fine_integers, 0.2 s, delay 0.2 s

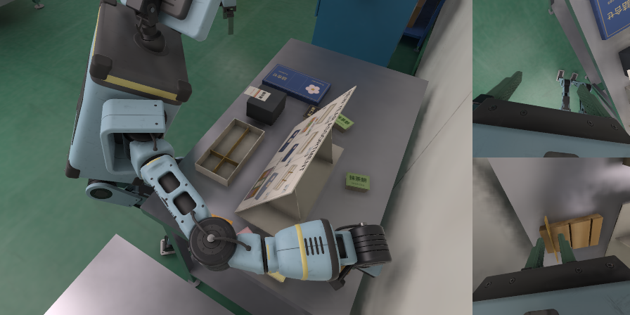R 539 -600 894, 15 15 -98, -73 68 -1, 28. L 404 343 1048, 0 1 -100, -1 -100 -1, 110. Base. Camera 208 -790 1677, 12 59 -80, 98 -20 0
53881,-60020,89381,-11808,26993,1111,2770,40398,34260,104815,-31360,91,22,11000,0,0,0

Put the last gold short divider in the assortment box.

53901,-59977,88734,-11807,26975,1109,2770,40383,34261,104797,-31359,91,20,11000,3,0,-2
